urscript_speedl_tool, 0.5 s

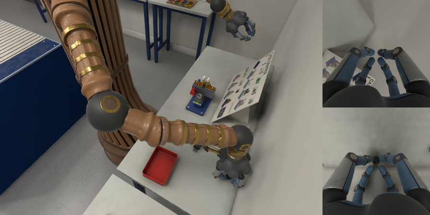R 294 806 280, 15 99 -8, 95 -12 27, 31, tips 0 -26 179, 26 0 179, 0 25 179, -25 0 179. L 531 607 1054, 79 60 -8, 32 -29 90, 19, tips 0 19 179, 20 0 179, 0 -19 179, -19 0 179. Base. Camera 845, 0 78 63, 100 0 0

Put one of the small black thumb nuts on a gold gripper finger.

speedl(in_tool([0.003, -0.003, 0.028, 0.00, 0.00, 0.00]), a=5) # right
rq_move(214) # right
set_thumb([0.000, 0.000, 0.000]) # right
set_index([0.000, 0.000, 0.000]) # right
set_middle([0.000, 0.000, 0.000]) # right
set_ring([0.000, 0.000, 0.000]) # right
speedl(in_tool([0.000, 0.000, 0.000, 0.00, 0.00, 0.00]), a=5) # left
rq_move(230) # left
set_thumb([0.000, 0.000, 0.000]) # left
set_index([0.000, 0.000, 0.000]) # left
set_middle([0.000, 0.000, 0.000]) # left
set_ring([0.000, 0.000, 0.000]) # left
set_base([0.000, 0.000, 0.000])
